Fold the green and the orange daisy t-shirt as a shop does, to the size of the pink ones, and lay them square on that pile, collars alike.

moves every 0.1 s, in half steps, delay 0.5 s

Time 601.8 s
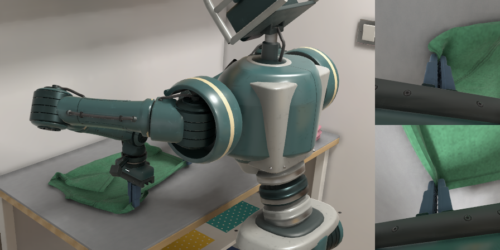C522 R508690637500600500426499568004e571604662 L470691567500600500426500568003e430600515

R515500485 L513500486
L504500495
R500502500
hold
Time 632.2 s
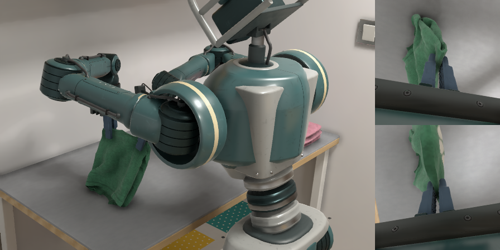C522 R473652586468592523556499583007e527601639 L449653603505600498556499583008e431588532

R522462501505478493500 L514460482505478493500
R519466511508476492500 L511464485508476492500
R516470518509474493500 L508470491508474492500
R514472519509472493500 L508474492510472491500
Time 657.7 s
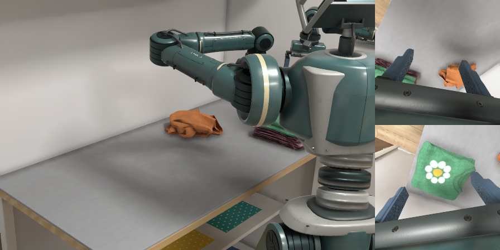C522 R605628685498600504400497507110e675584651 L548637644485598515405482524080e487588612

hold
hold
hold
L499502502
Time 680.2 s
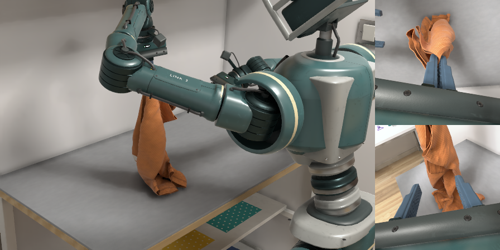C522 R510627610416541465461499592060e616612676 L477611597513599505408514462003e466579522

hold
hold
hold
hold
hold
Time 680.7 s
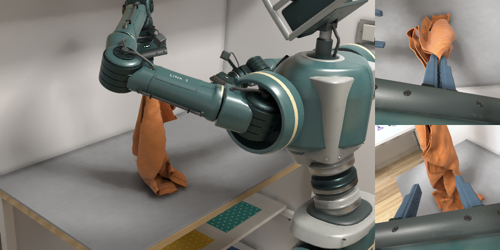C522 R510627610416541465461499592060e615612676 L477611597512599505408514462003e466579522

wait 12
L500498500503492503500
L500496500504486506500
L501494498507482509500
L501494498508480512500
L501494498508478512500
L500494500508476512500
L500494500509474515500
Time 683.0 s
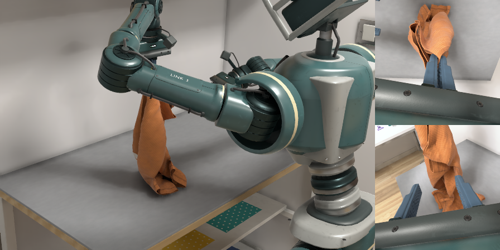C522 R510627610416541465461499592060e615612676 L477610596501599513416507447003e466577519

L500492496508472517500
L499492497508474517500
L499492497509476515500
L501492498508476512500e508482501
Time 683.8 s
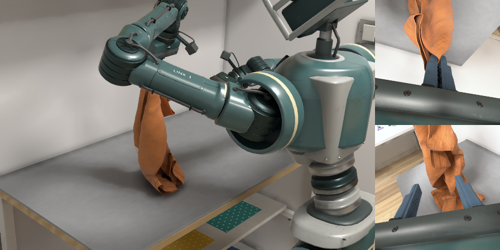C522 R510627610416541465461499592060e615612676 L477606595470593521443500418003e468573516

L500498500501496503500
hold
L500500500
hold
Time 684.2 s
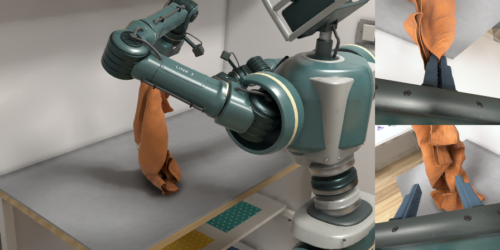C522 R510627610416541465461499592060e615612676 L477605595459589520456500410003e469569516

hold
hold
hold
hold
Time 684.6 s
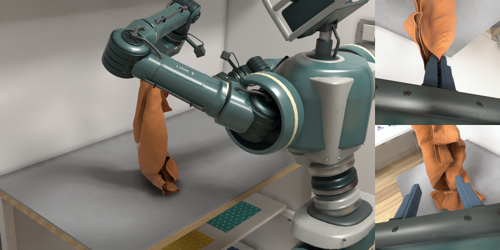C522 R510627610416541465461499592060e615612676 L477605595457588520458500409003e470569517

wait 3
R503504508500504496500 L499502502497506501500
R509506515500508491500 L501504503495512502500
R514508519499512487500 L500506504492516503500
R515508520498512484500e511482505 L501508507492518503500
R516510522496512483500e512480503 L499510506490520502500
R518512525496514483497e513484501 L499510506490520502500
R519512526497516481500 L501510507490522502500
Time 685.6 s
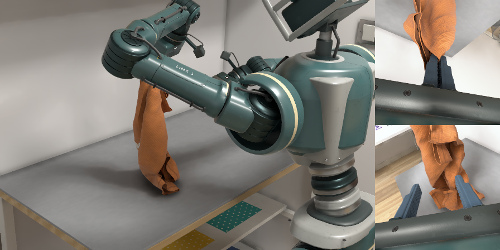C522 R511628611416542466463500593060e615612676 L477605595457588520456499410003e470569517

R520512528496518479500 L500510509489524504500
R522512529496518479500 L500510509489526504500
R524512530496518479500 L500512509489528504500
R526514531497518477500 L500512509489528504500
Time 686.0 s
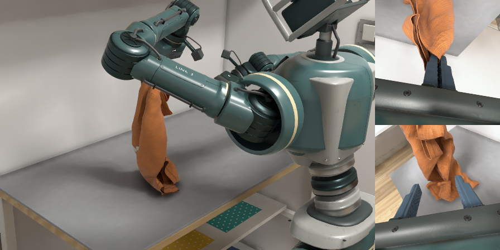C522 R514630616418551473472505596060e618609676 L477607596458589520444492418003e469570518

R525514533497518477500 L500512509487528505500
R525514533497520477500 L500512509487530505500
R527514533496520474500 L500512509488530503500
R527514533496520474500 L500514509488530503500e500500504
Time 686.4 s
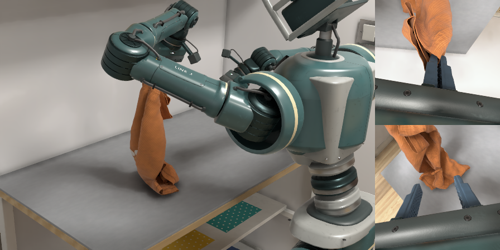C522 R519632622424562482486511598057e620606676 L477609598460589521430485430003e469571519

R529516534496520474497 L500514509487530505500
R529516534496520474500 L500512509487530505500
R530514532495522476500 L500514509488530503500
R528514532497522477500e502486501 L500514511488530503500
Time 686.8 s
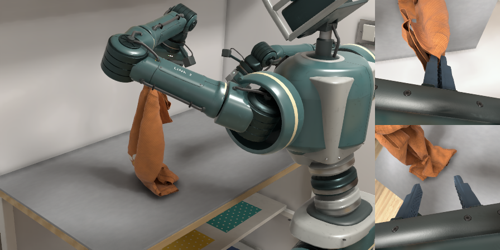C522 R525635629434574490503515599057e622604676 L477612600461590521417476449003e468572521

R528512532498520475500 L500512511487530505500
R528512532498518475500 L500512509487530505500
R529514530495518476500 L500512509488530503500
R529512530497520477500 L500512509489528504500
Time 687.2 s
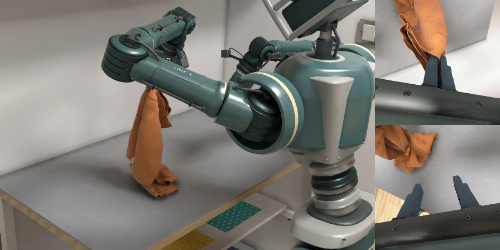C522 R531638636448586496521517596054e623602676 L477615602463591520409469471003e468573522

R527510529497520477500 L500512509489528504500
R525510528496518479500 L499512506489526504500
R524510526495516481497 L499510506489524504500
R525510524497516481500 L501510507489524504500
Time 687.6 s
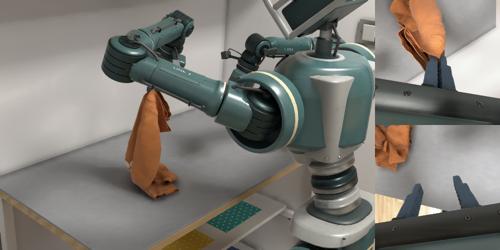C522 R537641643464593501538514592054e623599676 L477618604465591520407465496003e468574524

R523508523499514482500 L501510507489522504500
R520508520498514484500 L499510506490520502500
R518506519498512484500 L500508504492518503500
R516506518497512486500 L500506504493518501500
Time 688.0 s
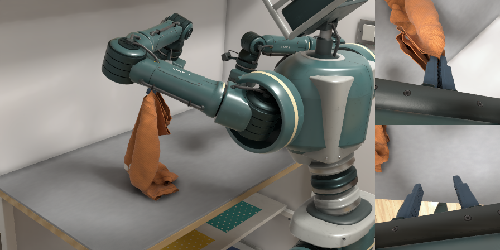C522 R543643649480598501552509585054e623599676 L477620606466592519409463517003e468575526

R514504513498510488500 L500506504495514502500
R509504508499506493500 L499504502497508501500
hold
R500500500
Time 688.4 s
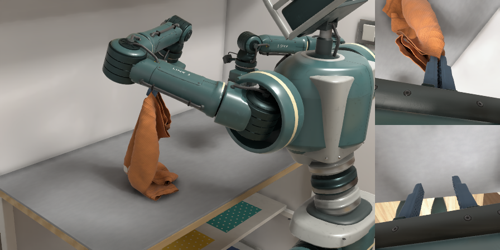C522 R547645653491600501561504579051e623598676 L477622607466592518413462533003e468576528

hold
hold
B500497500
B500491500
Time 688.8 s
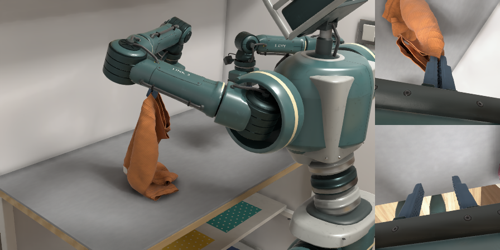C522 R550646656500600500567500575051e622598676 L477624608467593518418462543003e468577529

B500482499
B500475499
B500471499
B500470500
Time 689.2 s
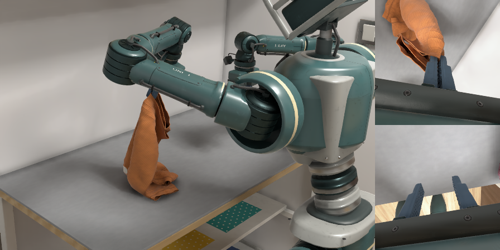C522 R550646656500600500566500575051e622598677 L477624608467593518418463543003e468577529

B500471500
B500474500
B500480499
B500488499
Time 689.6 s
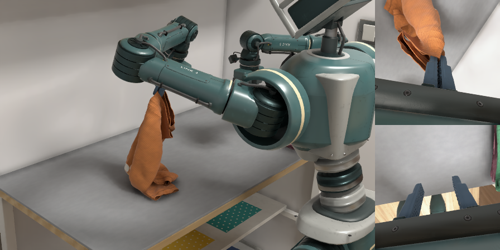C522 R556646662500600500567500575051e627598681 L483624614467593518418463543003e472577534

hold
hold
hold
hold
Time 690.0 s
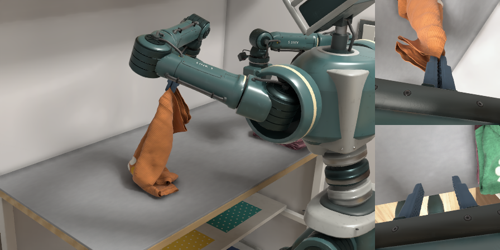C522 R564646671500600500567500575051e635598691 L491624623467593518418462543003e481577543

hold
hold
hold
hold
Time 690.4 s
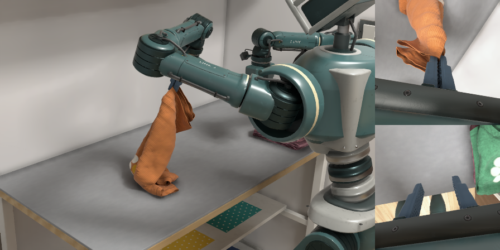C522 R565646672500600500567500574051e638598693 L492624625467593518418462543003e483577546

hold
hold
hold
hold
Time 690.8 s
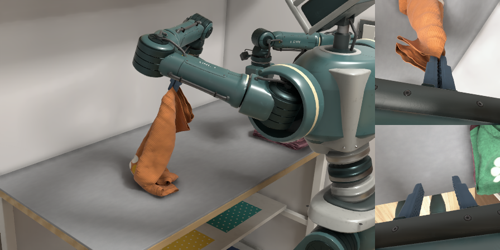C522 R565646672500600500567500574051e637598693 L492624625467593518418462543003e483577546

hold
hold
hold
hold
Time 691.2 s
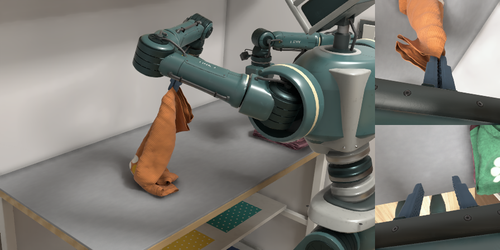C522 R566646673500600500567500574051e637598693 L492624625467593518418462543003e483577546

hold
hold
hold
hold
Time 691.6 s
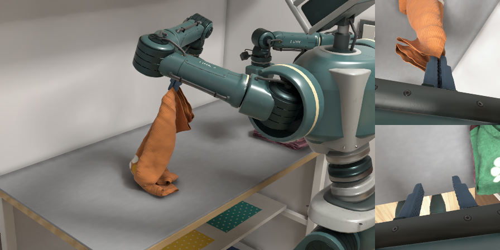C522 R566646673500600500567500574051e637598693 L492624625467593518418462543003e483577546

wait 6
R502498501 L505510509
R504498500 L511522516499502497500
R504496500 L513530521
R504496500 L514532523499502497500
R506496501 L515536526
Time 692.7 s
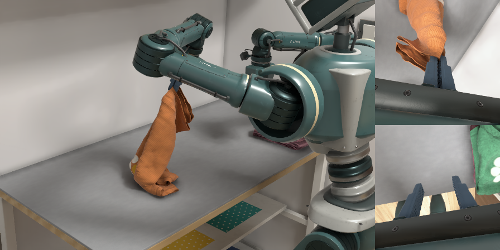C522 R566646673500600500567500574051e637598693 L492624625467593518418462543003e483577546

R508494501 L518540529499502497500
R507494499 L519544532497502497500
R507494499 L519544532497502497500
R506494501 L521546533499502497500
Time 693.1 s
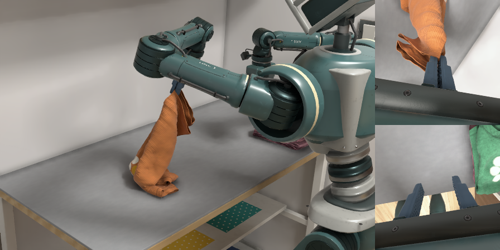C522 R566646673500600500567500574051e638598693 L494628628468593518418464544003e483578549

R508494501 L522548534499502497500
R509494500 L524550536497504497500e515522541
R509494500 L523552538498504495500e516524539
R509494500 L523552538e517526540
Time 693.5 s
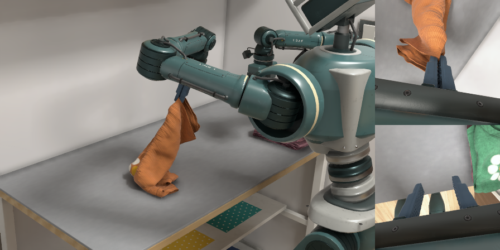C522 R568644673500600500567500574051e639598693 L498636634470594516417466545003e484582556

R509494500 L524552536499502497500e518530538
R509494500 L524552536497502497500e522530540
R508494501 L523552538498502495500e526530542
R508494501 L521550537500502496500
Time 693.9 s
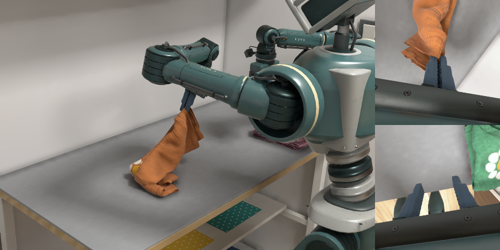C522 R569643673500600500567500574051e641597692 L502647641473595515417469547003e487588565

R509492500 L522548536499504497500
R507492499 L522546534499504497500
R507494499 L521546533499502497500
R506494501 L519542532499502497500
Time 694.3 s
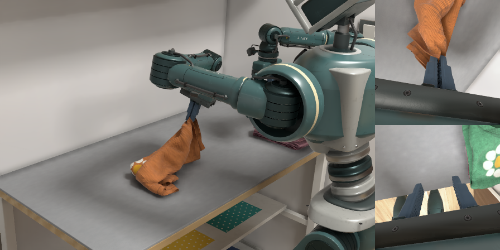C522 R571642672500600500567500575051e643597692 L507658649476596514417472549003e491594574

R506494501 L518540529497502497500
R506496501 L517538527
R506498501 L516534524499502497500
R506496501 L513530521
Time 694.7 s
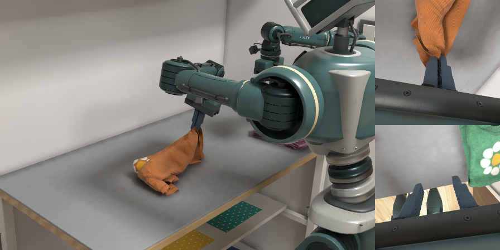C522 R573640672500600500567500574051e645597692 L512669657478597513418475551003e497601582

R504496500 L510524517499502497500
L506514511
L503504503501500498500
L502500501
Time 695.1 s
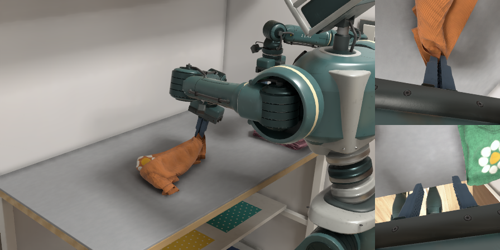C522 R574639672500600500567500574051e646597692 L516678664481597511417477552003e504607588

hold
hold
hold
hold
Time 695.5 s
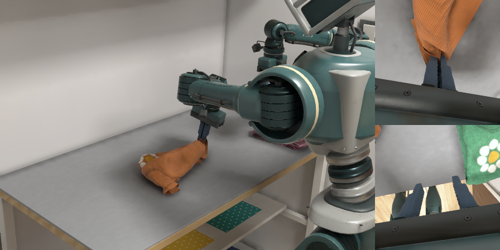C522 R575638672500600500567500575051e647597692 L518683667482598511418479553003e508611591

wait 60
L489502506501500503500
L477506512504500506500
L469508517507500509500e507496505
L463508519508500512500
L460508522508500512500
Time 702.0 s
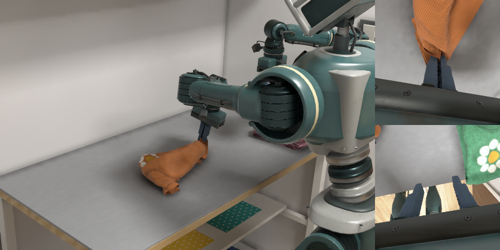C522 R575639672500600500567500574051e647597692 L518683667482598511417479552003e508611591

L460510522508502512500
L462508523508502512500
L463508521508500512500
L469508517506500511500
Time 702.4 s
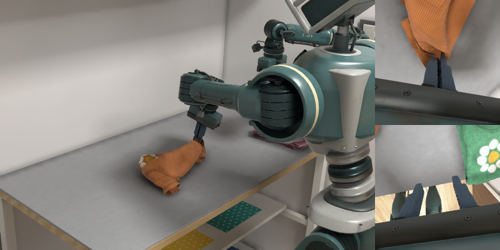C522 R575638672500600500567500574051e647596692 L513684670477596515419473551003e509611592

L475506513505500509500
L485502509
hold
L500500500502500501500
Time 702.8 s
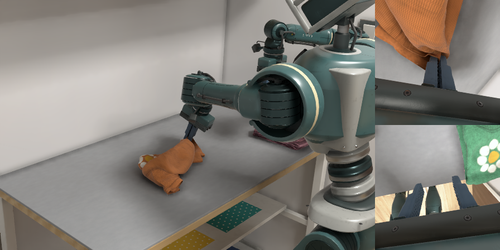C522 R575639672500600500567500574051e647596692 L505686675469593520422463550003e511612593

L500500500
hold
hold
hold
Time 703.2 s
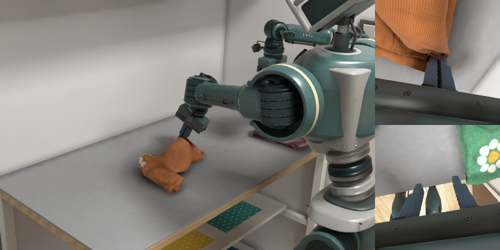C522 R575639672500600500567500574051e647596692 L500687677465591522424458549003e513614594

L500500500500500500510
hold
hold
hold
L500500500500500500513
